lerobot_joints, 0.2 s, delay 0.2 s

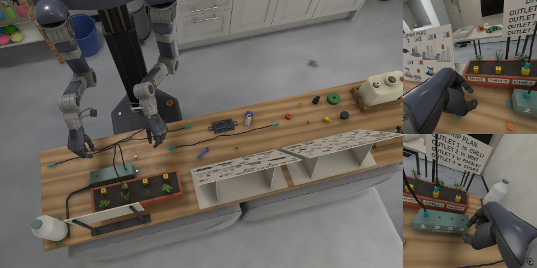R joints 0 10 6 112 1 -77 20, 506 -219 958, 19 21 -96, 93 -36 11, 7, tips 15 32 125, 16 62 125, 6 44 74, -10 40 66, -22 39 60. L joints -20 13 -10 103 -26 -73 67, 524 45 950, 33 -31 -89, -85 -52 -14, 6, tips 15 -32 124, 16 -62 125, 6 -43 74, -10 -41 66, -21 -39 60. Torso joints 641. Base. Camera 1086 117 2206, -40 11 -91, 24 97 1
{"right_j1.pos": 0.3, "right_j2.pos": 10.2, "right_j3.pos": 5.6, "right_j4.pos": 112.5, "right_j5.pos": 0.9, "right_j6.pos": -77.0, "right_j7.pos": 19.6, "right_grip.pos": 7, "right_thumb_x.pos": 14.9, "right_thumb_y.pos": 31.6, "right_thumb_z.pos": 124.7, "right_index_x.pos": 15.7, "right_index_y.pos": 62.2, "right_index_z.pos": 125.3, "right_middle_x.pos": 6.4, "right_middle_y.pos": 44.0, "right_middle_z.pos": 74.4, "right_ring_x.pos": -10.2, "right_ring_y.pos": 40.1, "right_ring_z.pos": 65.9, "right_little_x.pos": -21.5, "right_little_y.pos": 39.2, "right_little_z.pos": 59.8, "left_j1.pos": -19.9, "left_j2.pos": 13.1, "left_j3.pos": -10.0, "left_j4.pos": 103.0, "left_j5.pos": -25.6, "left_j6.pos": -72.9, "left_j7.pos": 66.8, "left_grip.pos": 6, "left_thumb_x.pos": 14.8, "left_thumb_y.pos": -31.7, "left_thumb_z.pos": 124.4, "left_index_x.pos": 15.5, "left_index_y.pos": -62.3, "left_index_z.pos": 125.3, "left_middle_x.pos": 6.3, "left_middle_y.pos": -43.3, "left_middle_z.pos": 74.2, "left_ring_x.pos": -9.9, "left_ring_y.pos": -40.5, "left_ring_z.pos": 66.1, "left_little_x.pos": -21.4, "left_little_y.pos": -39.4, "left_little_z.pos": 59.7, "t1.pos": 641.0, "forward.pos": 0.0, "left.pos": 0.0, "turn_left.pos": 0.0}

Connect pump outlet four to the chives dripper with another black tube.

{"right_j1.pos": -8.1, "right_j2.pos": 12.7, "right_j3.pos": -3.2, "right_j4.pos": 111.2, "right_j5.pos": -18.7, "right_j6.pos": -83.6, "right_j7.pos": 21.3, "right_grip.pos": 7, "right_thumb_x.pos": 15.0, "right_thumb_y.pos": 31.3, "right_thumb_z.pos": 124.6, "right_index_x.pos": 15.7, "right_index_y.pos": 62.3, "right_index_z.pos": 125.3, "right_middle_x.pos": 6.4, "right_middle_y.pos": 43.8, "right_middle_z.pos": 73.7, "right_ring_x.pos": -10.2, "right_ring_y.pos": 40.1, "right_ring_z.pos": 65.8, "right_little_x.pos": -21.3, "right_little_y.pos": 39.0, "right_little_z.pos": 59.4, "left_j1.pos": -13.4, "left_j2.pos": 11.4, "left_j3.pos": -7.9, "left_j4.pos": 109.0, "left_j5.pos": -24.2, "left_j6.pos": -79.8, "left_j7.pos": 43.1, "left_grip.pos": 7, "left_thumb_x.pos": 15.0, "left_thumb_y.pos": -31.4, "left_thumb_z.pos": 124.6, "left_index_x.pos": 15.4, "left_index_y.pos": -62.0, "left_index_z.pos": 125.2, "left_middle_x.pos": 6.2, "left_middle_y.pos": -43.5, "left_middle_z.pos": 73.8, "left_ring_x.pos": -9.9, "left_ring_y.pos": -40.5, "left_ring_z.pos": 66.2, "left_little_x.pos": -20.9, "left_little_y.pos": -39.5, "left_little_z.pos": 59.1, "t1.pos": 641.0, "forward.pos": 0.0, "left.pos": 0.0, "turn_left.pos": 0.0}
